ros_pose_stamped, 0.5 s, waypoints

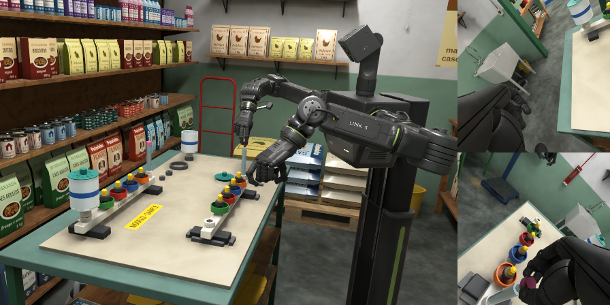R 429 -156 225, 1 0 -100, 51 86 0, 13, tips 13 25 104, 20 49 106, 5 50 105, -8 36 47, -18 35 43. L 531 406 264, 0 0 -100, -98 -20 1, 28, tips 13 -11 90, 13 -68 92, 5 -37 62, -9 -34 55, -18 -33 50. Base. Camera 833 1249 598, -23 -93 -28, -97 22 5
right_pose: {position: {x: 0.4290, y: -0.1562, z: 0.2248}, orientation: {x: 0.265, y: 0.964, z: 0.001, w: 0.003}}
right_gripper: {position: 0.0126}
right_thumb: {thumb_x: 0.0128, thumb_y: 0.0247, thumb_z: 0.1043}
right_index: {index_x: 0.0204, index_y: 0.0493, index_z: 0.1055}
right_middle: {middle_x: 0.0045, middle_y: 0.0504, middle_z: 0.1054}
right_ring: {ring_x: -0.0081, ring_y: 0.0357, ring_z: 0.0470}
right_little: {little_x: -0.0184, little_y: 0.0354, little_z: 0.0430}
left_pose: {position: {x: 0.5310, y: 0.4057, z: 0.2641}, orientation: {x: 0.773, y: -0.634, z: 0.000, w: 0.003}}
left_gripper: {position: 0.0281}
left_thumb: {thumb_x: 0.0128, thumb_y: -0.0113, thumb_z: 0.0903}
left_index: {index_x: 0.0133, index_y: -0.0675, index_z: 0.0918}
left_middle: {middle_x: 0.0052, middle_y: -0.0367, middle_z: 0.0619}
left_ring: {ring_x: -0.0086, ring_y: -0.0341, ring_z: 0.0551}
left_little: {little_x: -0.0179, little_y: -0.0328, little_z: 0.0499}
base: {forward: 0.0000, left: 0.0000, turn_left: 0.000}

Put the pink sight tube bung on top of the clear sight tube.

right_pose: {position: {x: 0.4265, y: -0.1545, z: 0.2140}, orientation: {x: 0.265, y: 0.964, z: -0.012, w: 0.020}}
right_gripper: {position: 0.0005}
right_thumb: {thumb_x: 0.0135, thumb_y: 0.0362, thumb_z: 0.1012}
right_index: {index_x: 0.0186, index_y: 0.0446, index_z: 0.1034}
right_middle: {middle_x: 0.0044, middle_y: 0.0435, middle_z: 0.1024}
right_ring: {ring_x: -0.0081, ring_y: 0.0358, ring_z: 0.0468}
right_little: {little_x: -0.0178, little_y: 0.0346, little_z: 0.0430}
left_pose: {position: {x: 0.5309, y: 0.4056, z: 0.2643}, orientation: {x: 0.773, y: -0.634, z: 0.000, w: 0.003}}
left_gripper: {position: 0.0287}
left_thumb: {thumb_x: 0.0122, thumb_y: -0.0113, thumb_z: 0.0902}
left_index: {index_x: 0.0133, index_y: -0.0676, index_z: 0.0919}
left_middle: {middle_x: 0.0052, middle_y: -0.0367, middle_z: 0.0620}
left_ring: {ring_x: -0.0087, ring_y: -0.0342, ring_z: 0.0547}
left_little: {little_x: -0.0176, little_y: -0.0328, little_z: 0.0492}
base: {forward: 0.0000, left: 0.0001, turn_left: 0.000}
